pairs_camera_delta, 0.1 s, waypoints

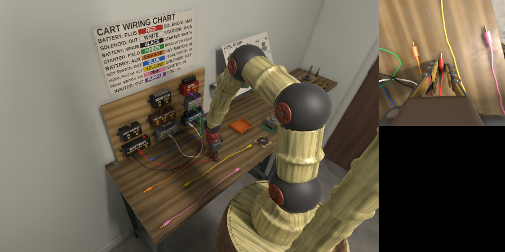R 143 173 1224, 14 64 76, 39 67 -63, 20. Camera 1833, 1 -76 -65

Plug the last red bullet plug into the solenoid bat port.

position x=+0 y=+2 z=+1 rotation rx=+0.0 ry=-0.1 rz=+0.0 grip=-10
